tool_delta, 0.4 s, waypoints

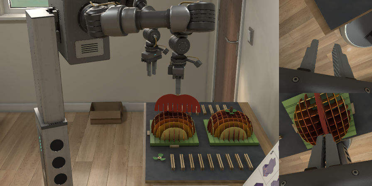R 158 648 1568, 0 100 -1, -12 -1 -99, 3. L 54 703 1951, 0 100 0, -69 0 -72, 26. Base. Camera 888, -1 39 92, 100 2 0

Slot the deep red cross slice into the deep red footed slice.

R482485511500500488497 L500500500 B500500500
